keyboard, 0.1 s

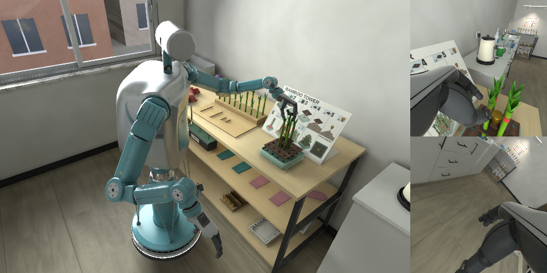R 26 822 523, 0 100 -1, 72 0 -69, 96, tips 15 -12 123, 21 106 124, 4 106 125. L 445 661 1123, -10 70 -70, -99 0 14, 13, tips 15 -27 124, 15 -67 126, 7 -43 74. Base. Camera 879, 1 57 82, 100 -2 0

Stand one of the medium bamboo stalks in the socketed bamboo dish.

L> a4 r8 w17 q1 l1
